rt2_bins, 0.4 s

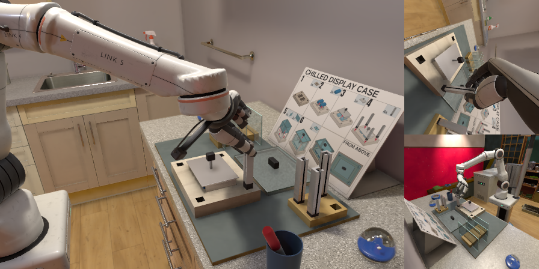R 654 -140 1076, 67 1 -75, 0 100 1, 13, tips 22 49 176, 34 83 178, 10 83 177, -14 60 79, -31 59 72. Base. Camera 333 -742 1430, 29 86 -42, 94 -35 -6

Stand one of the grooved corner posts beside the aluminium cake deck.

0 128 128 121 128 128 128 254 128 128 128 128 128 128 128 128 128 128 128 128 128 128 128 128 128 128
